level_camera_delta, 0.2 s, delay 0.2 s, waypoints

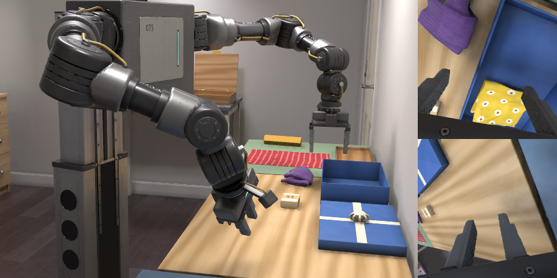R 86 404 1118, 30 77 57, -36 64 -68, 30. L 387 396 1785, -2 99 -10, 100 1 -9, 96. Base. Camera 523, 0 20 98, 100 -1 0

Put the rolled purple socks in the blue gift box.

R500499500500500500500 L474499514509532496514
